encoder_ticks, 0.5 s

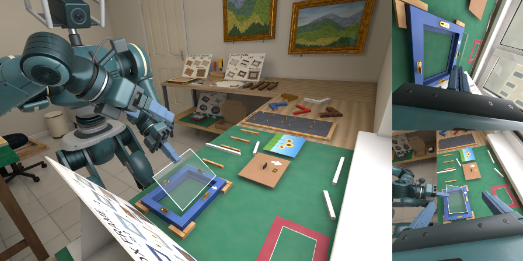R joints 82 38 -60 78 -66 80 -53, 548 -105 342, 3 74 -67, 100 2 7, 110. L joints 22 4 -50 113 -20 -90 -43, 479 11 134, 79 -1 -62, 62 0 79, 1. Torso joints 383. Base. Camera 917 -372 496, -60 68 -42, 77 63 -9
2976,2482,1364,2937,1297,2959,1443,110,2294,2093,1483,3339,1820,1027,1555,1,383,0,0,2048

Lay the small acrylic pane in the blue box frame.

2976,2482,1364,2937,1297,2959,1443,110,2292,2120,1471,3351,1841,1053,1525,0,383,0,0,2048
